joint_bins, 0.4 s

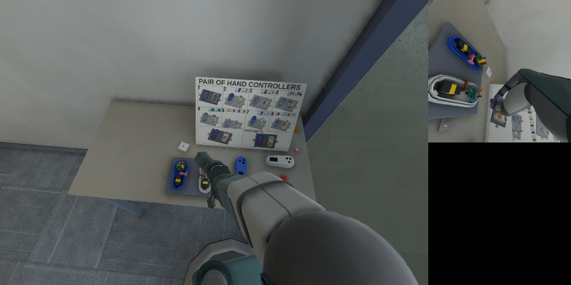R joints -97 30 128 -29 -40, 7 530 101, 34 38 -86, -61 79 11, 0, tips 15 36 124, 16 56 125, 6 44 69. Torso joints 579. Base. Head 77 60. Camera -46 238 764, 11 48 -87, 98 -22 0

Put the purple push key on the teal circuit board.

120 140 125 118 129 0 128 128 128 128 128 128 128 128 128 128 128 128 128 128 128
